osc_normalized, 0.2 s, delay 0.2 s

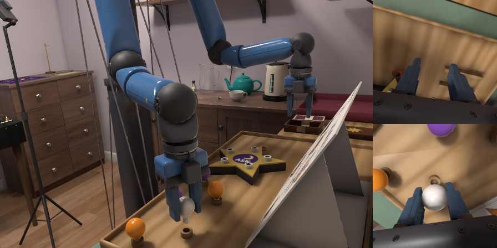R 470 -425 69, 0 0 -100, 39 92 0, 39. L 516 165 128, 0 0 -100, 99 15 0, 48. Base. Camera 821 -860 417, -58 76 -29, 81 59 -7

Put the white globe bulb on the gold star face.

[-0.028, 0.290, 0.019, -0.002, -0.009, 0.673, 0.25, 0.000, 0.000, 0.000, 0.000, 0.000, 0.000, -0.02, 0.000, 0.000, 0.000]
